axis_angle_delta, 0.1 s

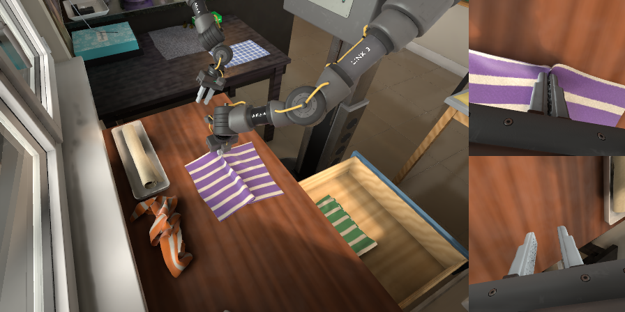R 444 -261 911, 53 0 -85, 85 -4 53, 30. L 487 -27 828, -2 -27 -96, -100 5 1, 2. Camera 783 602 1606, -32 -57 -76, -86 51 -1

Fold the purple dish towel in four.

right position: 0.0 0.0 0.0
left position: 0.0 -0.8 -0.2; rotation: -0.95 0.26 0.17 0.7; gripper: 0.0
